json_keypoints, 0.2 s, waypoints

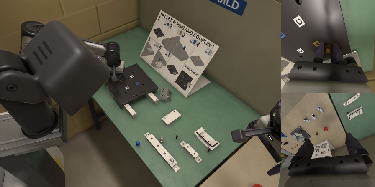R 624 -56 344, 0 0 -100, 0 100 0, 94. L 334 587 63, 0 0 -100, -94 35 0, 23. Base. Camera 258 -191 847, 17 62 -77, 96 -27 0
{"right": {"points": [623.9, -55.5, 464.1, 623.6, -112.6, 344.1, 623.8, 1.4, 344.1]}, "left": {"points": [334.1, 587.2, 182.8, 313.4, 594.5, 62.9, 354.1, 579.6, 62.8]}, "base": [0.0, 0.0, 0.000]}

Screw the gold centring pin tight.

{"right": {"points": [624.0, -55.6, 465.3, 623.8, -112.6, 345.3, 624.0, 1.4, 345.3]}, "left": {"points": [334.6, 586.8, 183.1, 315.9, 575.2, 63.2, 353.0, 597.8, 63.1]}, "base": [0.0, 0.1, 0.000]}
